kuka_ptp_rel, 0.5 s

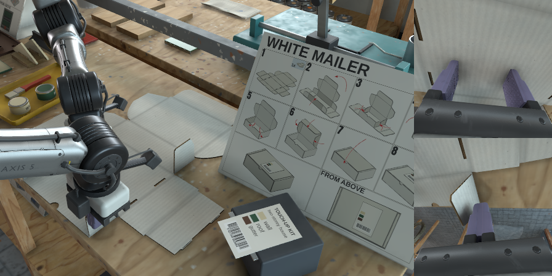R joints 52 53 -91 96 75 -65 -11, 412 -291 58, -17 11 -98, 82 -54 -20, 0. L joints 19 -5 -62 81 14 -94 119, 334 -110 15, 0 0 -100, 84 -55 0, 72. Torso joints 543. Base. Camera 660 -738 604, -11 78 -62, 99 13 0

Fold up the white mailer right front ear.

R: PTP_REL {A1 -3.42, A2 3.65, A3 -3.48, A4 5.64, A5 -13.70, A6 5.11, A7 8.86}
R: GRIP(0.5)
L: PTP_REL {A1 0.08, A2 0.02, A3 0.05, A4 0.06, A5 0.03, A6 -0.08, A7 -0.04}
L: GRIP(72.2)
